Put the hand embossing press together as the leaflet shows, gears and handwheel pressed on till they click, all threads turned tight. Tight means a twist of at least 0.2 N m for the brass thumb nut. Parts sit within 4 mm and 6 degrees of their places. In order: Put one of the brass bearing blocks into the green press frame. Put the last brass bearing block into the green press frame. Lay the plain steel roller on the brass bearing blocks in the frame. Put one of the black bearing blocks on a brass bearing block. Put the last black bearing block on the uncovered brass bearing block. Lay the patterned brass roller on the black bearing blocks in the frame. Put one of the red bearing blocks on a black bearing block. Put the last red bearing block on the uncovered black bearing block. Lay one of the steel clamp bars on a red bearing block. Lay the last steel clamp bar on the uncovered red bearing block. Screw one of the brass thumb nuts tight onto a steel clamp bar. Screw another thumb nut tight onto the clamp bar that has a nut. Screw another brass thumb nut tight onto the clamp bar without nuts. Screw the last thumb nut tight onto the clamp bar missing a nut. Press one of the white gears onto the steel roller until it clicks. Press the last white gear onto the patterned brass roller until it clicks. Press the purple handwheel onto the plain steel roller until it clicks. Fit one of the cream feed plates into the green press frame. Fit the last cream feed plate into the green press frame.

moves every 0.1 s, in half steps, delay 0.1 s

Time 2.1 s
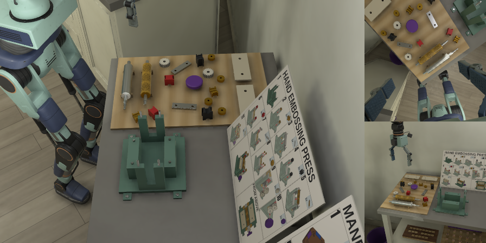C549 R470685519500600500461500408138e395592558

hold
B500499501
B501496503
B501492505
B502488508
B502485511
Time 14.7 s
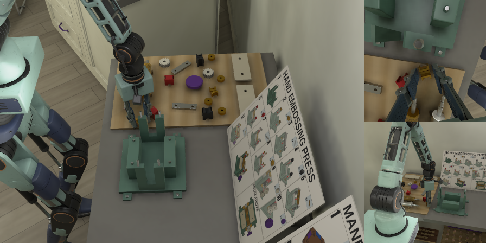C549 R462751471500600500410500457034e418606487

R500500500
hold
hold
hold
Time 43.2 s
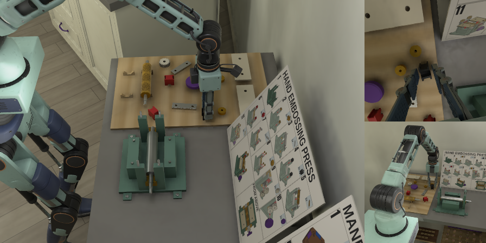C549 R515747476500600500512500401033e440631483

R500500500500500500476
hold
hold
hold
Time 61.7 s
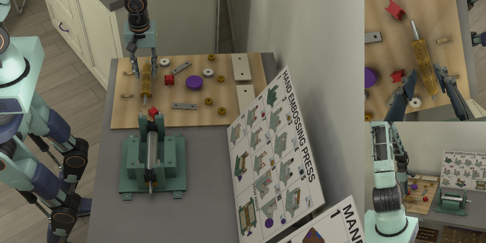C549 R465744516500600500400500499043e412605512

R500520500
R500514500
R500508500
R500504500
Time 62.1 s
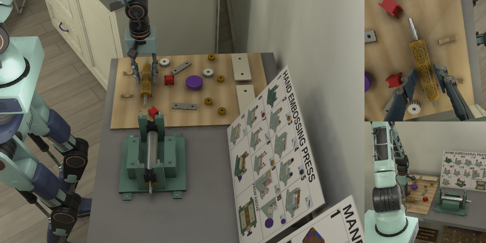C549 R465748515500600500400500499043e414606512

hold
hold
R500500500500500500476
hold
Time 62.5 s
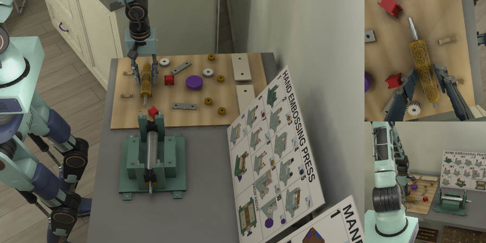C549 R465749516500600500400500499040e415607512

hold
hold
hold
hold
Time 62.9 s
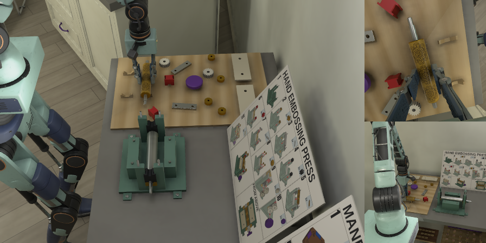C549 R465749516500600500400500499031e415607512

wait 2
R500470500
R502440496
R503418476
R503408452
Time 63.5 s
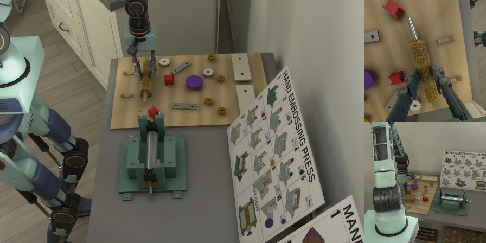C549 R465740515500600500400500499031e408601510

R507416432
R508424421
R508434416
R510440411
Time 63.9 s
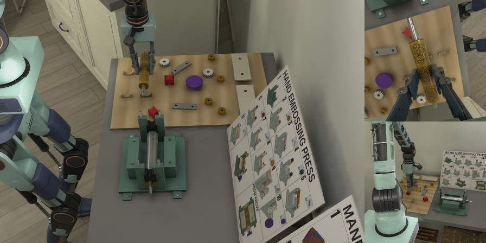C549 R466723499500600500400500499031e399595500

R511450406
R511462400
R511472397
R511482397
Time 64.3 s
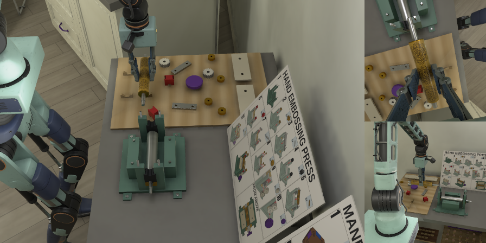C549 R468714478500600500400500499031e398594494

R511490394
R511494394
R512494392
R512496392
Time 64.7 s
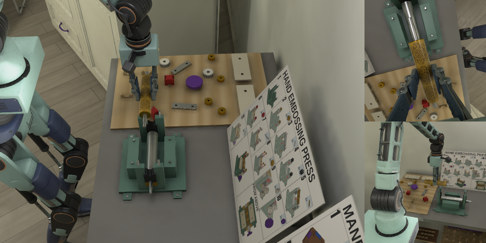C549 R471712455500600500400500499031e404597487

R510506399
R508522408
R507544444
R501558480
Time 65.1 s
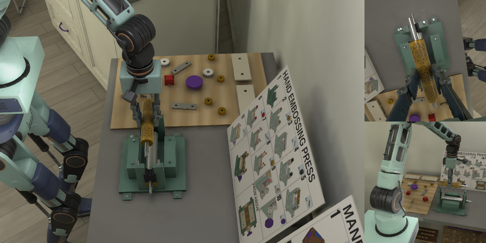C549 R472716433500600500400500499031e413603479

R500554500
R500540503
R498520501
hold
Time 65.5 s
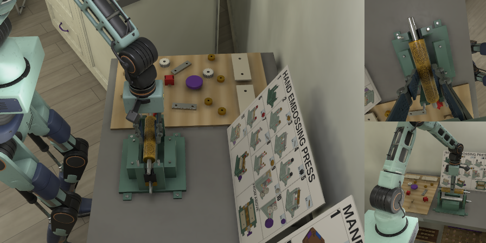C549 R473727433500600500400500499031e417606477

hold
hold
R500504500
R498512501
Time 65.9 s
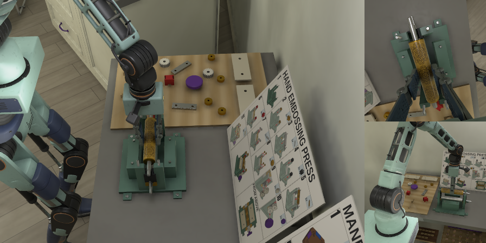C549 R473727433500600500400500499031e417606477

R498516501
R500514500
R500508500
hold
